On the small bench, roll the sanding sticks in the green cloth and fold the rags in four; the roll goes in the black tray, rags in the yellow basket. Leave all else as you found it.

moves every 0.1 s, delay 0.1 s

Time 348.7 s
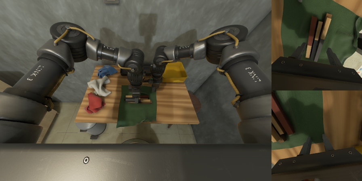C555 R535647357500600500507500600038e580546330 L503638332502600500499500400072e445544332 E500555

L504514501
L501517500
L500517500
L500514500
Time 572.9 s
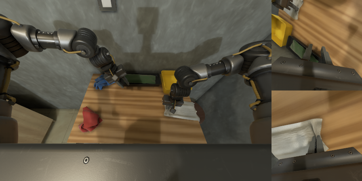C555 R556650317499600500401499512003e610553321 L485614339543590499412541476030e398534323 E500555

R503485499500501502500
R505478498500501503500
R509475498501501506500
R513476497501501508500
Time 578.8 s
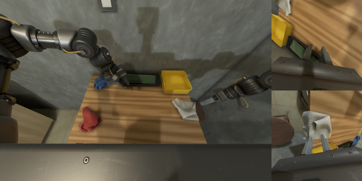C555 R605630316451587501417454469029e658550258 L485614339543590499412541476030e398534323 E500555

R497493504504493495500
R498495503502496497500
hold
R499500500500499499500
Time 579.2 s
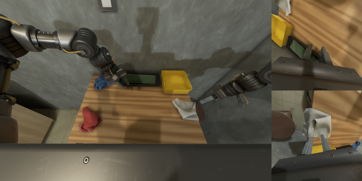C555 R603628317457590501417461460029e657548262 L485614339543590499412541476030e398534323 E500555

hold
hold
hold
R502502499499501502515
R504505498498503504500
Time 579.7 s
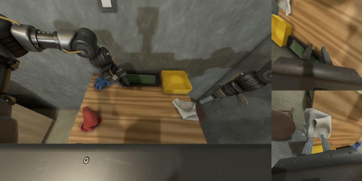C555 R603628317458591501417461460029e657548262 L485614339543590499412541476030e398534323 E500555

R507510496496505508500
R510513495495507511500
R512516494494508513500
R513517494494509514500
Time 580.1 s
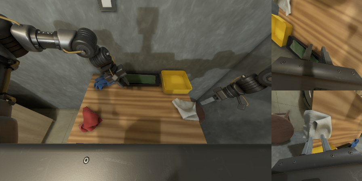C555 R606631316449586499419452467029e658550259 L485614339543590499412541476030e398534323 E500555

R513517494494509515500
R513517494494509515500
R513517494494509514500
R511518494494509514500
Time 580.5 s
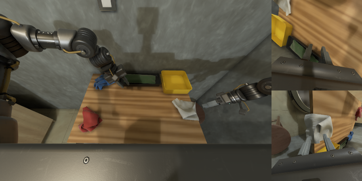C555 R611638314433574500427434481044e658554257 L485614339543590499412541476030e398534323 E500555

R507520495494509514500
R503523495494509514500
R498524496494508512500
R495523496495507510500
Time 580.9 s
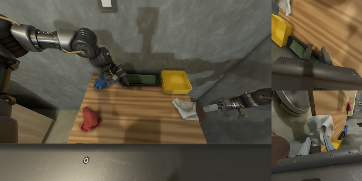C555 R614646312420559503440420495044e657559259 L485614339543590499412541476030e398534323 E500555

R494517498497505507500
R497511498498503505500
R498505499
hold
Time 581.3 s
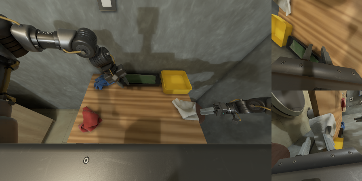C555 R612653310414550506450414504044e656565261 L485614339543590499412541476030e398534323 E500555

hold
hold
R499499501501500502531
R499500502501500505500
R498500503501501510500
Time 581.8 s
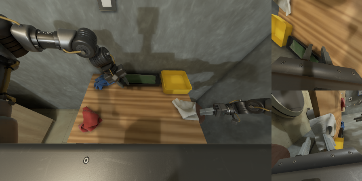C555 R612654310413549506451413504044e656565261 L485614339543590499412541476030e398534323 E500555

R497500504501501514500
R496500504501500516500
R496500504501500517500
R494500504501500518500
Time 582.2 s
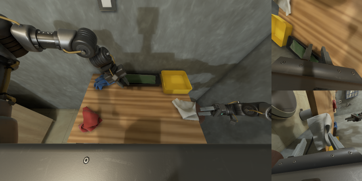C555 R611654312406534507466406503075e654572263 L485614339543590499412541476030e398534323 E500555

R491500503501500517500
R485499502501500512500
R480499502501500507500
R480498501
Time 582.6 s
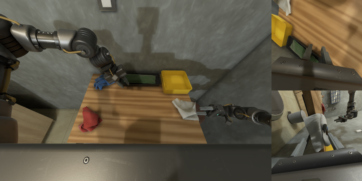C555 R607654313401513507487401501075e649585264 L485614339543590499412541476030e398534323 E500555

R484498501500500501493
R492497500
R498495500500500500483
R505493500
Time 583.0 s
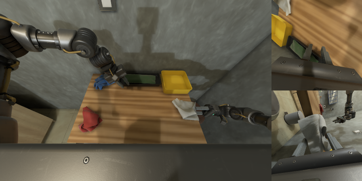C555 R601653313401510507490400501068e650585263 L485614339543590499412541476030e398534323 E500555

R509493500500500500489
R511493499
R511493499500500500490
R510493500
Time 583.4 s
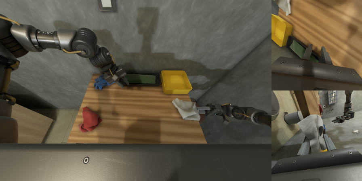C555 R604650313401510507490401501046e651583262 L485614339543590499412541476030e398534323 E500555

R508493500500500500490
R505495500
R503498499
hold
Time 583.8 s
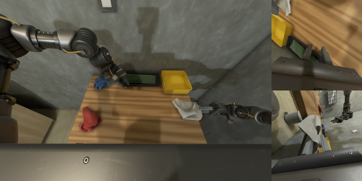C555 R607648313401510507490401501026e651581262 L485614339543590499412541476030e398534323 E500555

hold
R500500500
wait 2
R498501500500500500503
R495502500
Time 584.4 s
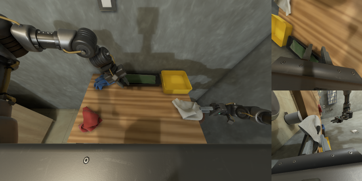C555 R608648313401510507490401501026e651582262 L485614339543590499412541476030e398534323 E500555

R493502500500500500497
R492501500
hold
hold
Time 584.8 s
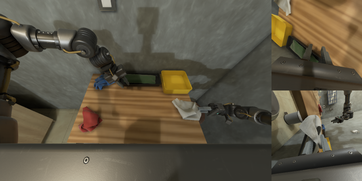C555 R605649313401510507490400501026e651582262 L485614339543590499412541476030e398534323 E500555

hold
R500500500500500500494
hold
hold
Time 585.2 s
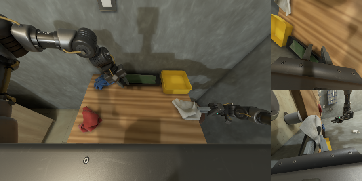C555 R605649313401510507490400501020e651582262 L485614339543590499412541476030e398534323 E500555

hold
R500500500500500500492
R500501500
R500501500500500500495
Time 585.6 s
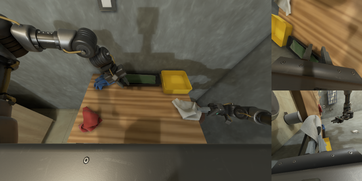C555 R605649313401510507490400501012e651582262 L485614339543590499412541476030e398534323 E500555

R500501500
R501501500500500500495
R500502500
hold
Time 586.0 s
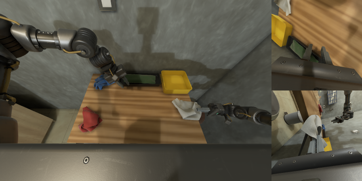C555 R605649313401510507490400501003e651582262 L485614339543590499412541476030e398534323 E500555

hold
hold
hold
R499495500500500498500
R496489500500500495500
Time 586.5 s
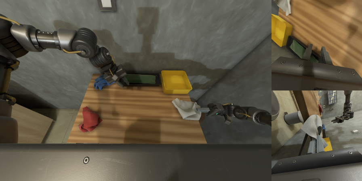C555 R605650313401510507490401501003e651583262 L485614339543590499412541476030e398534323 E500555

R493479501500500491500
R489471501499500488500
R486465501499500486500
R484464500499500485500
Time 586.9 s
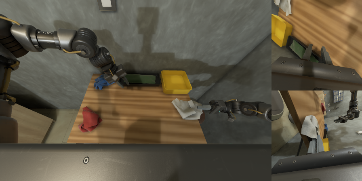C555 R602641314403523507477403502003e655572260 L485614339543590499412541476030e398534323 E500555

R483465501499500484500
R482465501499500484500
R481465502499499484500
R481465502498499484500
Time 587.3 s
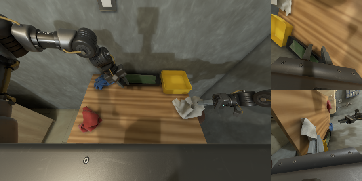C555 R595627314410543507457410504003e659558252 L485614339543590499412541476030e398534323 E500555

R481465503498499483500
R482466503499500483500
R483465503499500483500
R485464504499500483500
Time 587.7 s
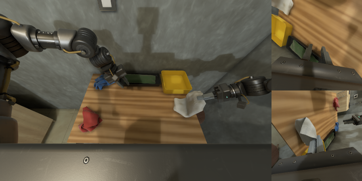C555 R588613315423563506437422505003e659553250 L485614339543590499412541476030e398534323 E500555

R487464505498499483500
R488464505498499483500
R488464505498500482500e489478538
R489464505499500482500
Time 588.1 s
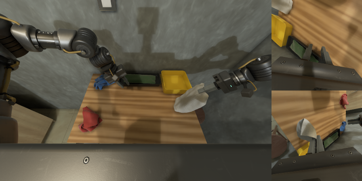C555 R583599317440580504421439506003e658549259 L485614339543590499412541476030e398534323 E500555

R490467505499500483500e484468539
R492472504499499486500e482467533
R494479503499499489500e486470523
R497486501499500493500e490478513
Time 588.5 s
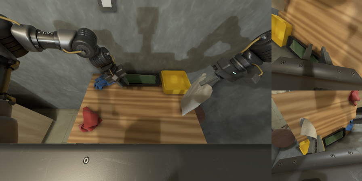C555 R579585319460591503409460507003e651535275 L485614339543590499412541476030e398534323 E500555

hold
hold
hold
hold
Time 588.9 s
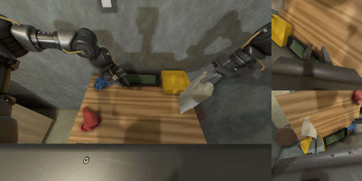C555 R579584319462593503408462507003e650532277 L485614339543590499412541476030e398534323 E500555

hold
R499499500
hold
R499499500
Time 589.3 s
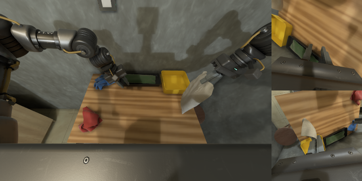C555 R579584319462592503408462507003e650532276 L485614339543590499412541476030e398534323 E500555

hold
hold
hold
hold
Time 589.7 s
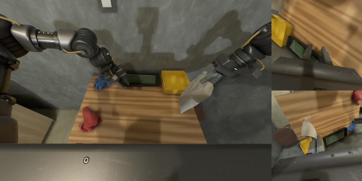C555 R578584319462592503408462507003e649532277 L485614339543590499412541476030e398534323 E500555

hold
hold
hold
hold
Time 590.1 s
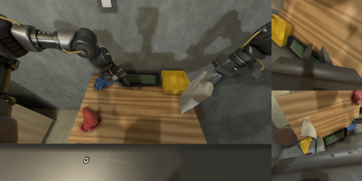C555 R578584319462592503408462507003e649532277 L485614339543590499412541476030e398534323 E500555

hold
R500498502500500499500
R502496506500499499500
R504493511500499498500e494487505
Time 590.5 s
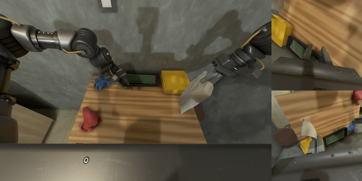C555 R578584320462593503408462507003e649532277 L485614339543590499412541476030e398534323 E500555

R506490516500499497500e492480506
R507485520500498496500e488475509
R508484523500498495500e486474511
R508484525500498495500e484474512
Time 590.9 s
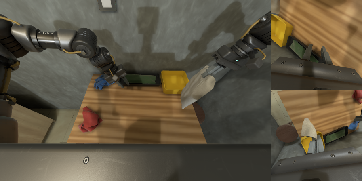C555 R581579326466594501406466505003e646525280 L485614339543590499412541476030e398534323 E500555

R509485526500498495500e482474513
R510488526500497496500e481474512
R510490527500497496500e480475511
R510493528501497496500e478476512
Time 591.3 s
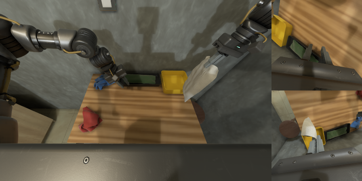C555 R585574336471596500404471502003e639515284 L485614339543590499412541476030e398534323 E500555

R509495529501497495500e476478514
R509496530501497495500e475479515
R509498530500497496500e473481516
R509499530501497496500e472483516
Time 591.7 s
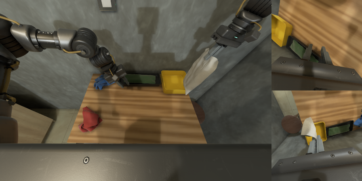C555 R589572348477597499403477498003e630506290 L485614339543590499412541476030e398534323 E500555

R509499529501496496500e472487518
R509499529501496496500e471492520
R510500529500497496500
R510502530500497496500
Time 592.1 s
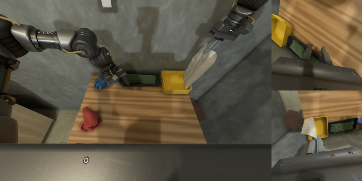C555 R592571360481598498402481493003e619501297 L485614339543590499412541476030e398534323 E500555

R509505529501497496500
R507514522501497496500
R505522514501498495500
R504528507501498496500
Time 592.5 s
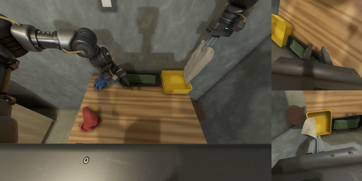C555 R596576370487599498401487489003e607503307 L485614339543590499412541476030e398534323 E500555

R502529503501499496500
R501528500501499497500
R501524500
R500517499500499498500
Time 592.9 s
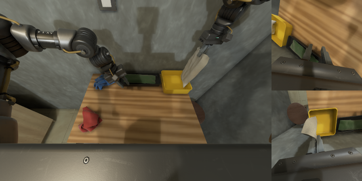C555 R596586371491600499401491487003e609507309 L485614339543590499412541476030e398534323 E500555

R500511500
R496508500500500497500
R493509500501501496500
R488512500501502494500
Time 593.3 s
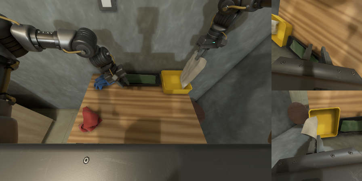C555 R596591371494600499401494487003e610510310 L485614339543590499412541476030e398534323 E500555

R484515500501502493500
R482516500501502492500
R481516500501502492500
R481516500501503494500
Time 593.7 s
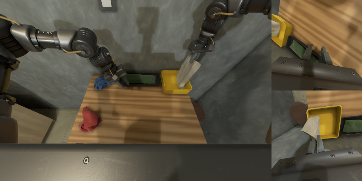C555 R589598371505600500401505490003e605512314 L485614339543590499412541476030e398534323 E500555

R480515500501503495500
R480515500500503496500
R479514500500502497500
R479514500500503497500
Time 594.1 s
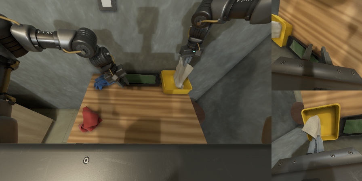C555 R582603371511599500401511494003e600514317 L485614339543591499412541476030e398534323 E500555

R479515500500503497500
R479515500500503497500
R479515500500503497500
R478514500501503497500
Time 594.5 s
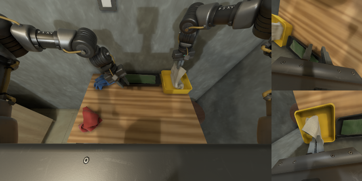C555 R573609371515599500401515497003e593518321 L485614339543590499412541476030e398534323 E500555

R479514500501502496500e476506509
R481512501500502497500
R484511500500502497500
R489509500500502498500
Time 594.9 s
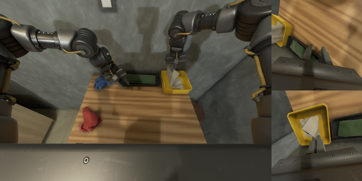C555 R565615372519598499402519501003e585521325 L485614339543590499412541476030e398534323 E500555

R493505500
R497502500
hold
hold
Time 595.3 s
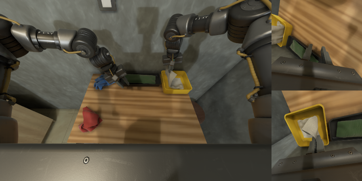C555 R563617372520598499402520502003e581523326 L485614339543590499412541476030e398534323 E500555

hold
hold
R501500500
hold
hold
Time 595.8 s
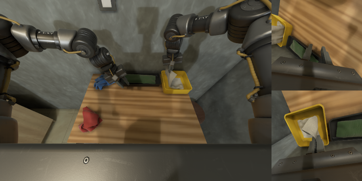C555 R563617372520598499402520502003e581523326 L485614339543590499412541476030e398534323 E500555

hold
hold
R503502499
R506504499500501501500
R511507499500501504500
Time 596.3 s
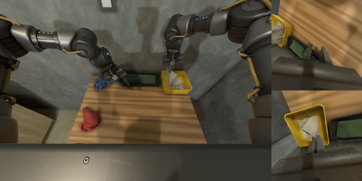C555 R563617372520598499402520502003e581523326 L485614339543590499412541476030e398534323 E500555

R515509499500500505500
R518511499500500506500
R518512499500500506500
R518512499501501507500
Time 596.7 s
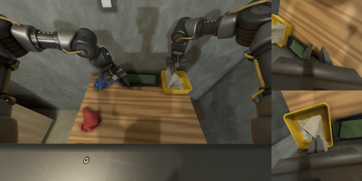C555 R570621371512599499401512502003e592526325 L485614339543590499412541476030e398534323 E500555

R518512498501501507500e532515493
R519512498501502508500
R520512498500502508500
R519511498500502508500
